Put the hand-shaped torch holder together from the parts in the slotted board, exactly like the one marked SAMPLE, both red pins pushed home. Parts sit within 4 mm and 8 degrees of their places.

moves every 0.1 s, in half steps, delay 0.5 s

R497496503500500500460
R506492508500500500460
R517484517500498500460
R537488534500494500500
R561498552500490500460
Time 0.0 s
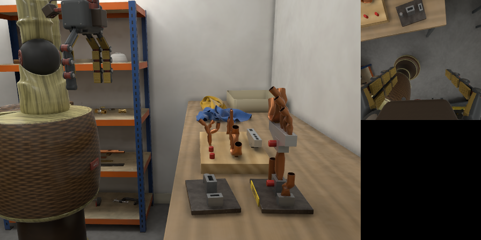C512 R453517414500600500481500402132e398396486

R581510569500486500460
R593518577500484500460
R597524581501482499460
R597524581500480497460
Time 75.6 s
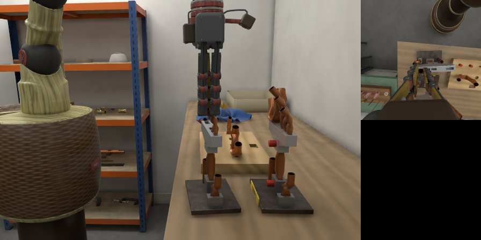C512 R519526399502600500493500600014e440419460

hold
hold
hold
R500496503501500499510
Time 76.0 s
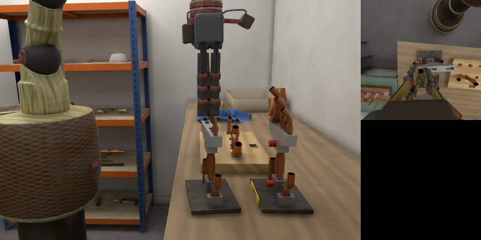C512 R518526399502600500493500600014e440419460

R500496503501500499507
hold
hold
R497496503
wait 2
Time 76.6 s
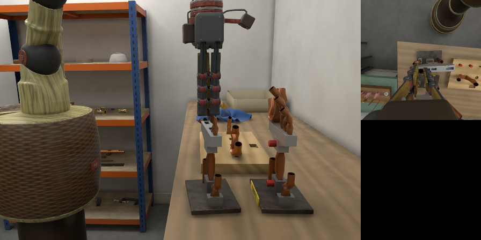C512 R519526399502600500493500600014e440419460

hold
hold
hold
R496496504
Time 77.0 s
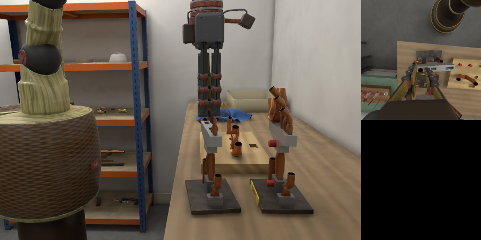C512 R519526399502600501493499600021e440419460

hold
hold
hold
R499476501500500500514
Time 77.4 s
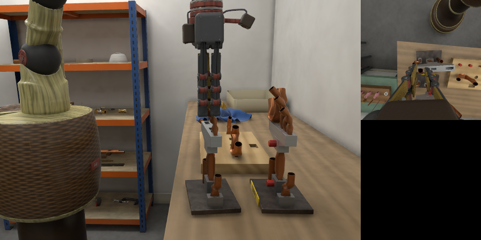C512 R519526399502600501493499600021e440419460

R500456508500498500500
R506444534499490499500
R515452565500482500500
R524476596500474500500
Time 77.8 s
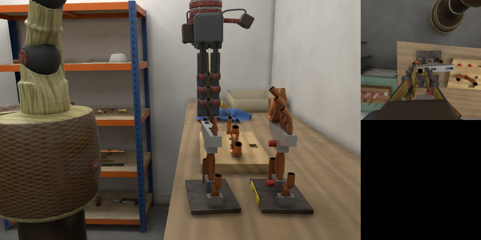C512 R518526399502600501493499600021e440419460

R528510614501468501500
R531528623501464501500
R532532621501462501500
R529530621501460499500
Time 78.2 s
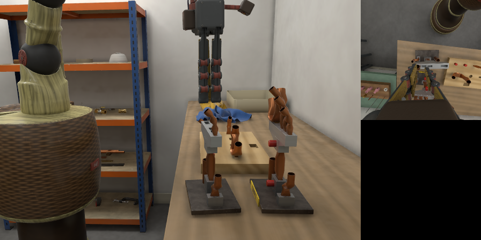C512 R519518403503600501488500599026e438416462

R528530620503456497500
R527530621504454499500
R529530621504454499500
R532532621504454499500
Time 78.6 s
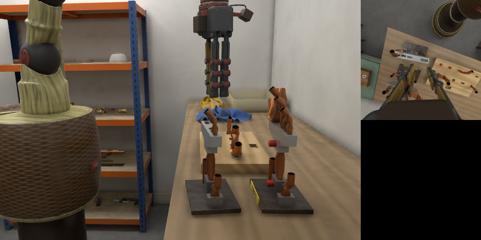C512 R526521427502600501465500594035e439413472

R531532620503454497500
R528532620503456497500
R528530620503456497500
R529530619504456499500
